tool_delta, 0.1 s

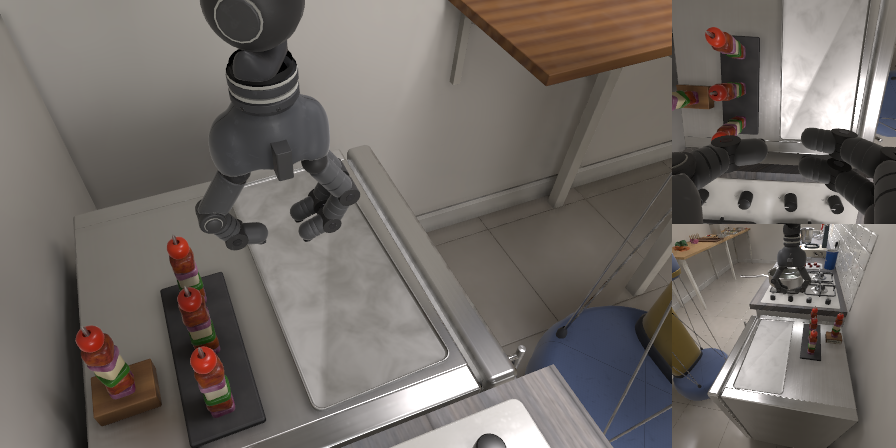R -64 444 390, 0 100 0, 94 0 35, 30, tips 0 -27 159, 15 25 160, -15 25 160. Camera 1548, -1 74 67, 100 1 0

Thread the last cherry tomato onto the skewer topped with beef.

done
